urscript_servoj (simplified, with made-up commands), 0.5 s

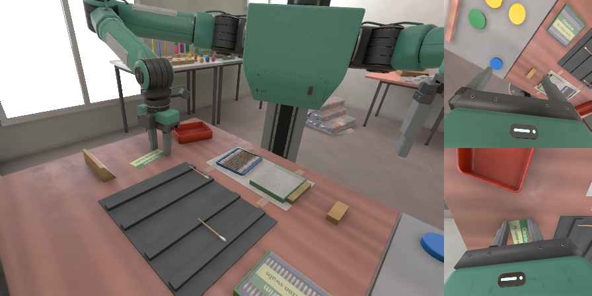R joints 104 63 -119 126 -94 73 -105, 450 -292 12, 0 0 -100, 22 98 0, 41. L joints 104 47 -89 97 101 -99 51, 597 258 212, 0 0 -100, 0 -100 0, 110. Torso joints 511. Camera 946 57 351, -83 -28 -49, -35 94 6
right: servoj([1.8177, 1.0909, -2.0756, 2.1987, -1.6489, 1.2733, -1.8339])
right: rq_move(159)
left: servoj([1.8078, 0.8189, -1.5609, 1.6934, 1.7543, -1.7311, 0.8905])
left: rq_move(0)
set_torso([0.511])

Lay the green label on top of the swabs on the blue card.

right: servoj([1.8107, 1.0853, -2.0906, 2.1938, -1.6619, 1.2564, -1.8288])
right: rq_move(171)
left: servoj([1.8054, 0.8184, -1.5620, 1.6928, 1.7525, -1.7289, 0.8900])
set_torso([0.513])
